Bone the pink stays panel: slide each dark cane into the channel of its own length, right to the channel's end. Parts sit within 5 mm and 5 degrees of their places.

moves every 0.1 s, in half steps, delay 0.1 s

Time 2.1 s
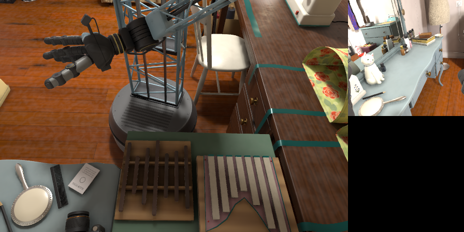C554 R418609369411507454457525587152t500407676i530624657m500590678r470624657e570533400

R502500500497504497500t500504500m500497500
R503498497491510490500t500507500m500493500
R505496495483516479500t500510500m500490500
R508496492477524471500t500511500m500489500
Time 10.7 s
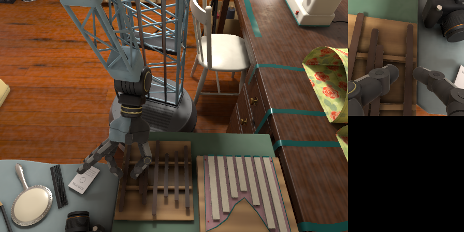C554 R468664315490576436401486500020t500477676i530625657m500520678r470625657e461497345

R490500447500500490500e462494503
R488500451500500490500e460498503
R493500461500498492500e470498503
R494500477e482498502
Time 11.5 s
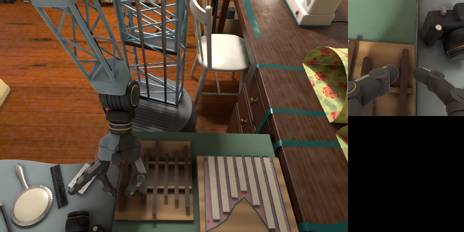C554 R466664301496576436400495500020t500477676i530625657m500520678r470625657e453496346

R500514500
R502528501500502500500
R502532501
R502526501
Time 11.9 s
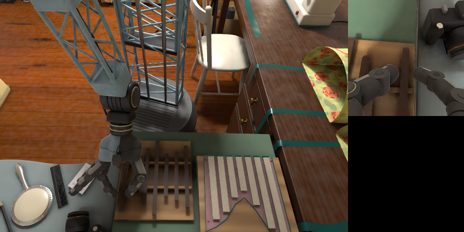C554 R466666301496576436400494500020t500477676i530625657m500520678r470625657e453499345

hold
hold
R498504500
hold
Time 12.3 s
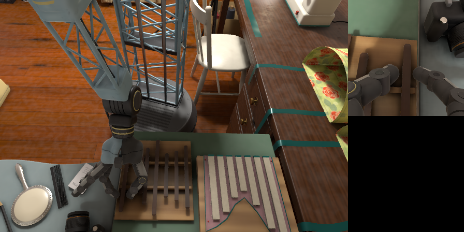C554 R466670301496576435400495500019t500478676i530625657m500520678r470625657e453502345

hold
Rt500503500m500497500
Rt500505500m500495500
hold
Rt500505500m500495500
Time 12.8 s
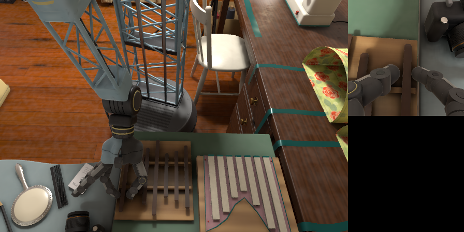C554 R466670301496576435400495500015t500479676i530625657m500517678r470625657e453502345

Rt500505500m500495500
Rt500505500m500495500
Rt500503499m500495498
Rt500510496i500497503m500485493r500497503
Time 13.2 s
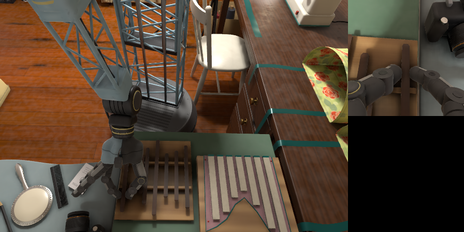C554 R467670301496576435400495500009t500482676i530625657m500514679r470625657e453502345

Rt500517492i500493506m500475487r500493506
Rt500519491i500492507m500473486r500492507
R499496502t500519491i500492506r500492506
R499482502t500518492i500492506r500492506
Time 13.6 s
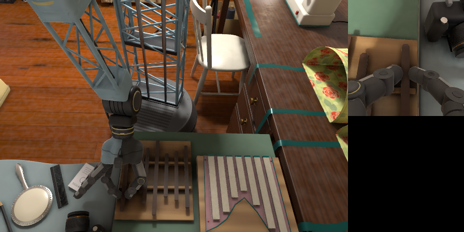C554 R466670301496576435400495500006t500483675i530620662m500513677r470620662e453502345

R505466503t500516493i500492506m500476488r500492506
R516450507t500510496i500492505m500484493r500492505
R539450516t500508497i500492505m500488495r500492505
R566460528
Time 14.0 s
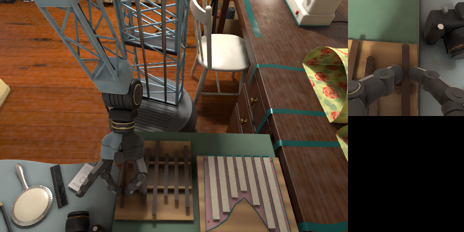C554 R467664302496576436400495501006t500484675i530610668m500513677r470610668e454496346

R589476537t500510497i500493504m500484494r500493504e572478499
R600486540t500509497m500486494e582492499
R603496544500502500500i500495503r500495503e588502500
R603500546t500508497i500496502m500487495r500496502e587508502
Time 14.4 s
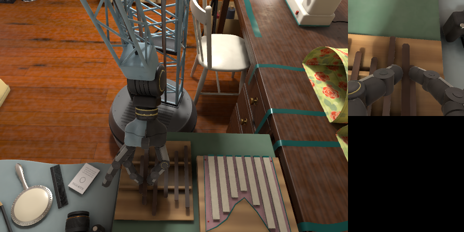C554 R486658309496576436400495500007t500483676i530601674m500513678r470601674e466491346

R605500543500502500500e585508505
R603500544500502500500e584510507
R603500544i500499500r500499500e587510510
R603500544500502500500e581510512
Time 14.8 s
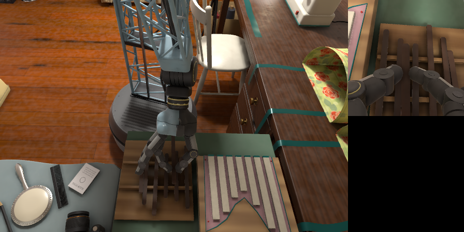C554 R506658318495576436400495502007t500483676i530598675m500513678r470598675e483492347

R605500543i500498500r500498500e582512516
R605500545500502500500i500497501r500497501
R605500545500502500500
R603500545
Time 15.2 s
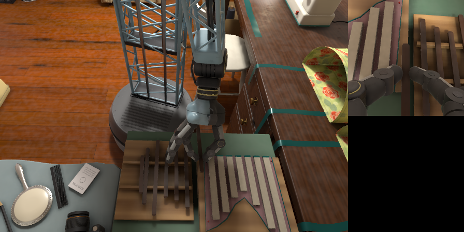C554 R527658327494576436400495503007t500483676i530596676m500513678r470596676e499495350

R603500544
R605500543502502500500
R603500544
R603500544
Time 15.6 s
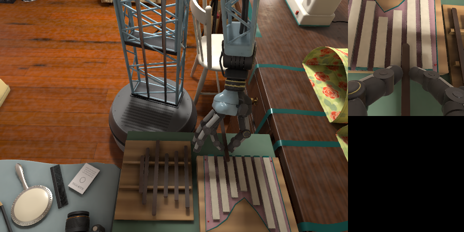C554 R548658335493577436400495505007t500483676i530595676m500513678r470595676e514497354

R596500541
R586498535
R569498529
R551500523
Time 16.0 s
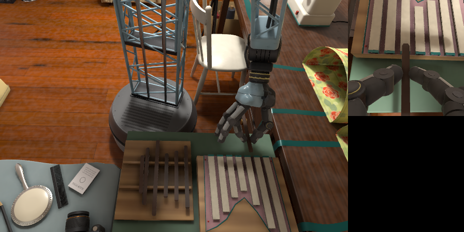C554 R567658343493577436400494505007t500483676i530595676m500513678r470595676e527500360

R532500515
hold
hold
hold
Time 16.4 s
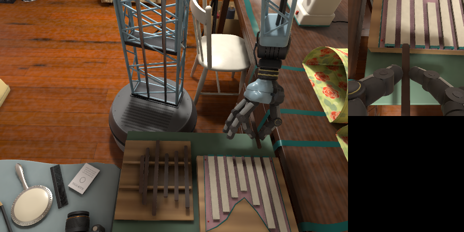C554 R572658345493577436400495505007t500483676i530595676m500513678r470595676e532501363

R500500500
hold
R500512500
R500522498
R500530498502502500500
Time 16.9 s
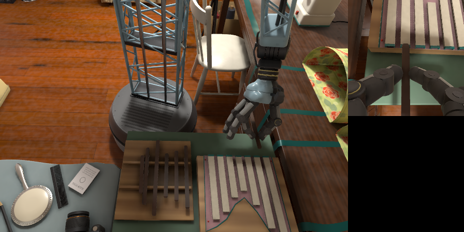C554 R572659345493577436400495505007t500483676i530595676m500513678r470595676e532502363

R500528498
R498530500503502497500
R500528498
R501518494
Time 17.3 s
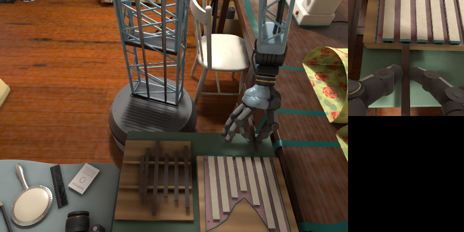C554 R572665345492578438400495506007t500483676i530595676m500513678r470595676e532507362

R499508494
R498500492
R497498488
R499498486
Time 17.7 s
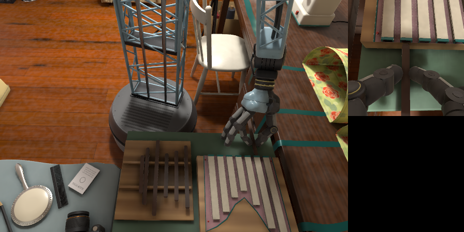C554 R572667344493578438400496506007t500483676i530595676m500513678r470595676e532509362

R500500484
R499500480
R498500474e500498500
R497498472
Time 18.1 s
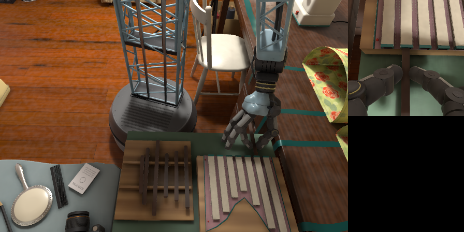C554 R572667340493578438400496506007t500483676i530595676m500513678r470595676e531509361

R500498475
R500500484
hold
hold
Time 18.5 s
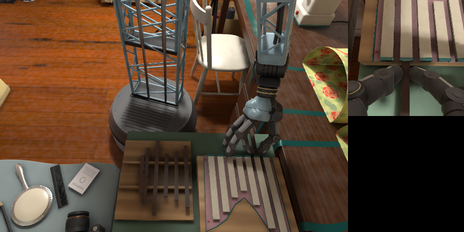C554 R572667336493578438400496506007t500483676i530595676m500513678r470595676e530509361

hold
hold
Rt500506498m500490496
Rt500502499m500497499
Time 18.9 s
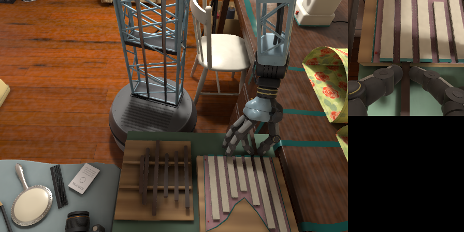C554 R572667335493578438400496506007t500483676i530595676m500513678r470595676e530509361

Rt500499500m500501500
hold
Rt500499500
Rt500499500m500501500
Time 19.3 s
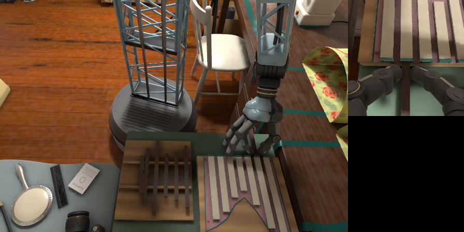C554 R572667335493578438400496506010t500482676i530595676m500515678r470595676e530509361

Rt500497500m500503500
Rt500495500i500510495m500506500r500510495
Ri500519489m500504500r500519489
Rt500498500i500520488r500520488
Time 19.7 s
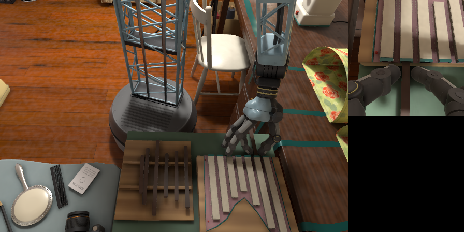C554 R572667335493578438400496506017t500479676i530599674m500519678r470599674e530509361

R499498504i500519488r500519488
R498496519499500502500i500513490r500513490
R499494541497500505500i500509493r500509493
R502496569493498506500
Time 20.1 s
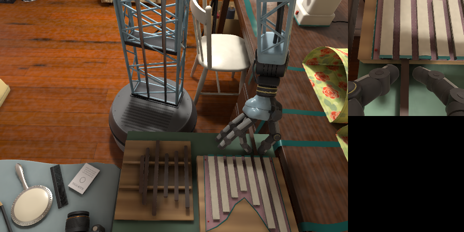C554 R572667338492578438400495506019t500477676i530621660m500520678r470621660e530508361

R505498589490496509500
R503504608486494511500i500501499r500501499
R503504616485494514500
R502506621485496514500
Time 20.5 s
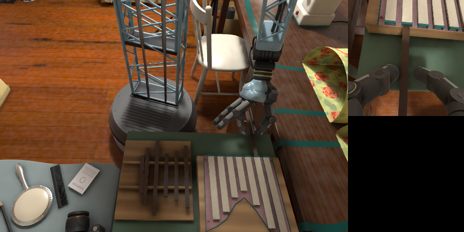C554 R573667356490573432401489503019t500477676i530624657m500520678r470624657e540511367

R499506619487496513500
R498508612490498511500
R493508600
R481510568497500503500
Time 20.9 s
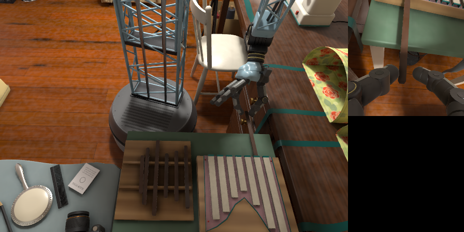C554 R573668379486566426402482502019t500477676i530625657m500520678r470625657e555519379

R469510536
R474508512
hold
hold
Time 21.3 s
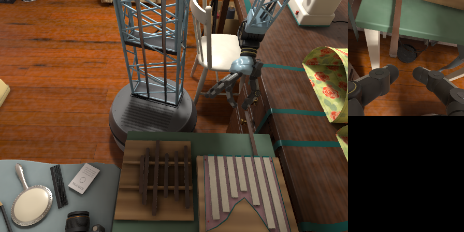C554 R568669386486565425402481502019t500477676i530625657m500520678r470625657e558524383

hold
R502500489
R503498479
R501496471
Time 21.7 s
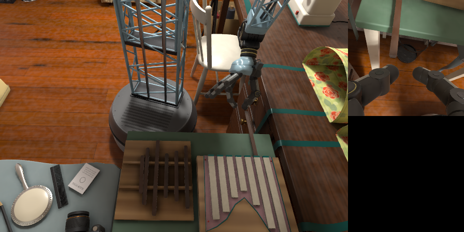C554 R568669385486565425402481502019t500477676i530625657m500520678r470625657e558524383

R499494469502500500500
R497494460
R498492447
R497494433
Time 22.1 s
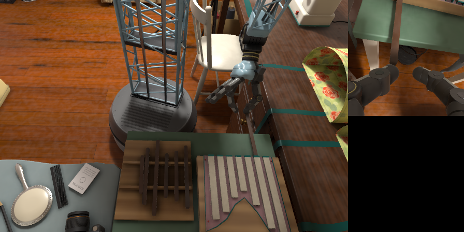C554 R568668378486566426402481502019t500477676i530625657m500520678r470625657e555521380

R496494423
R496496413
R497496408e474478477
R498496412e472482476
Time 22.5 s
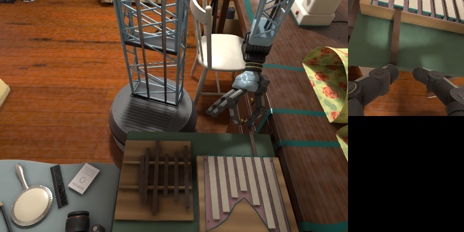C554 R568668362486566426402481502019t500477676i530625657m500520678r470625657e549517374

R500496420e475488479
R499496428
R497502437
R500496447
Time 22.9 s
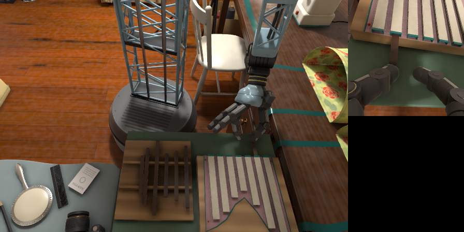C554 R567667346486566426402481502019t500477676i530625657m500520678r470625657e544515370

R498498457
R499498469
R499500478
R499500488
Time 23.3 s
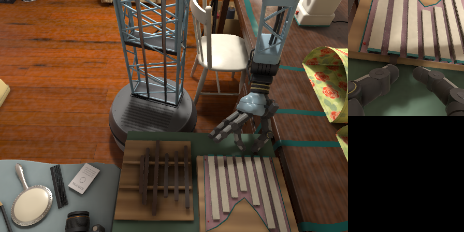C554 R567667338486566426402481502019t500477676i530625657m500520678r470625657e541513368

hold
Rt500499500
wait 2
R499498513t500498501
R497494523
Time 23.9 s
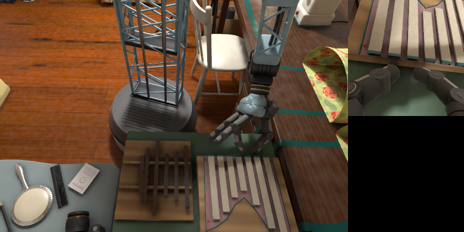C554 R567667337486566426402481501018t500478675i530625657m500520678r470625657e540513367

R489480523
R475466508
R447462494500500498500t500501500
R422468483499498496500
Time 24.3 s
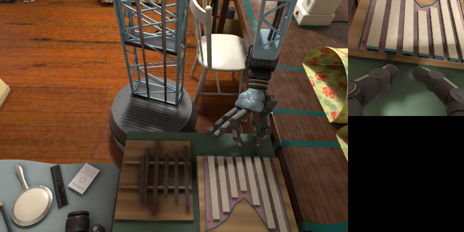C554 R565664341486566426402481502020t500477676i530625657m500520678r470625657e540510367

R401480474499498496500
R392488468499498496500
R387496467499498496500
R387498467499498494500
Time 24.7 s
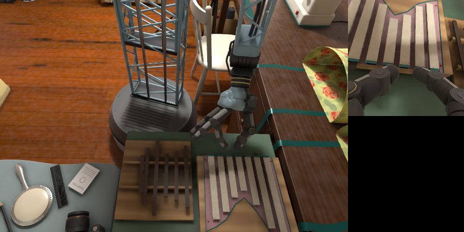C554 R550659337489566426401483501019t500477676i530625657m500520678r470625657e529503361

R387500467497498495500e433494467
R387500467497498495500e431496469
R387502467499498494500e423498469
R385500467499498494500e415498469
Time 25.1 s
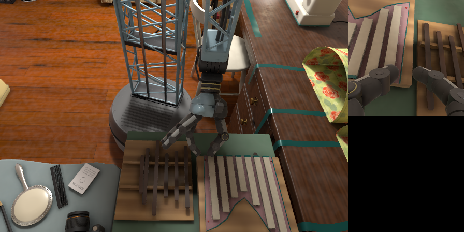C554 R525659330493565424401487499019t500478676i530625657m500520678r470625657e515502354

R385500467499498496500e415500473
R387500467499498496500e416500477
R389500467499498494500e415500479
R387500467499498494500
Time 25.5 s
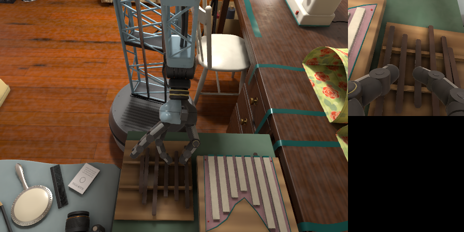C554 R503659323496565424400491497019t500478676i530625657m500520678r470625657e498501348

R394502469499498496500
R405506473500498498500
R427508480500498498500e443510493
R447510486e460510495
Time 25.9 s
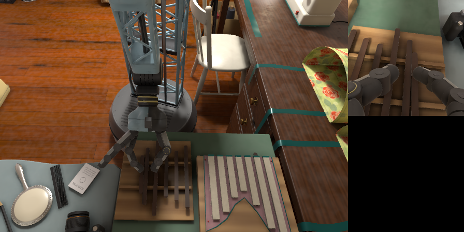C554 R482659317499565424400494496019t500478676i530625657m500520678r470625657e481501345

R472506494e481510498
R489502498e494504499
Re504502501
hold
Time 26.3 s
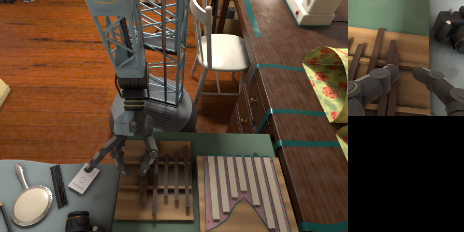C554 R474661315500564423400495495019t500478676i530625657m500520678r470625657e476503344

R500500500
R500506500500502500500
R502520501500504498500
R502532501
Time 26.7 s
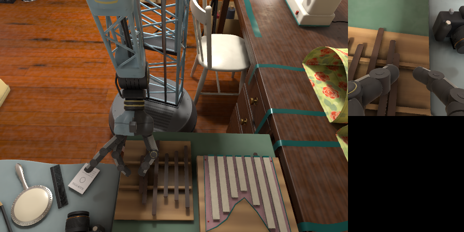C554 R474661315500564424400494496019t500478676i530625657m500520678r470625657e476503344

R500532500
R498522500
Rt500499500
R492510502
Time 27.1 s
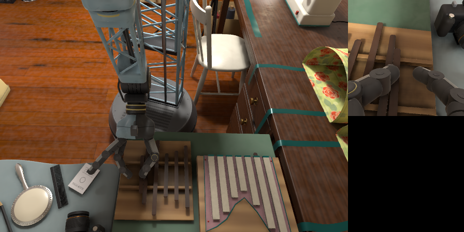C554 R475666315499564423400496497018t500478676i530625657m500520678r470625657e475508344

R478510501
R466510502t500498501
R463506500e487502499
R465502500e492502500
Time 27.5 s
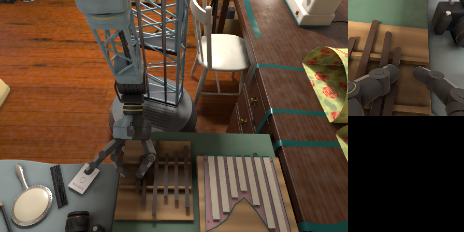C554 R472667316500564423400496497020t500477676i530625657m500520678r470625657e473509344

R465502500e485502499
R469504499t500501500
Rt500502500
R498500500
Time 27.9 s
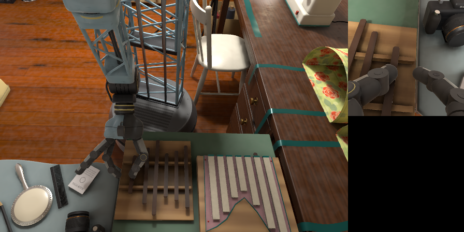C554 R466666316500564423400496497021t500475676i530625657m500520678r470625657e469509343

R511494502
R517498502t500502500
R521510503
R521520501
